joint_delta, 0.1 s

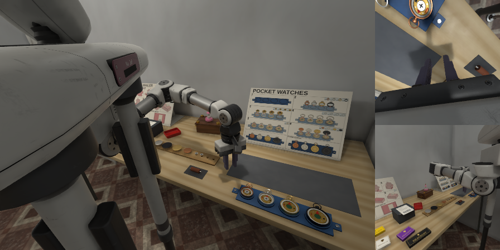R joints 31 101 93 115 81 82 21, 255 -448 69, 0 0 -100, -26 97 0, 26. Torso joints 584. Base. Camera -292 -298 548, 89 1 -45, -5 -99 -11

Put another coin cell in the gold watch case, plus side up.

R391496489558504507525500 B500500500
